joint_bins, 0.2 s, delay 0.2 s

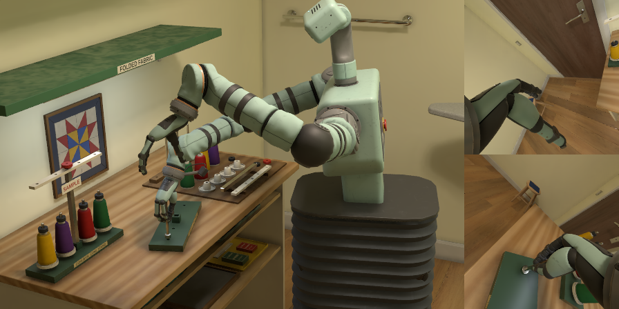R joints 81 3 -65 54 85 -63 15, 521 180 91, -1 -6 -100, 42 91 -6, 0, tips 12 33 104, 17 42 103, 3 47 105. L joints -9 103 42 104 114 -115 97, 409 522 394, 0 0 -100, -71 -71 0, 81, tips 13 10 103, 18 -89 104, 3 -90 105. Torso joints 245. Base. Camera -63 1917 948, 21 -92 -34, -98 -21 -3

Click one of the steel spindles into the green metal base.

125 124 128 120 126 133 122 0 129 129 128 128 128 128 128 128 128 128 129 127 127 127 130 127 255 128 128 128 128 128 128 128 128 128 128 128 128 128
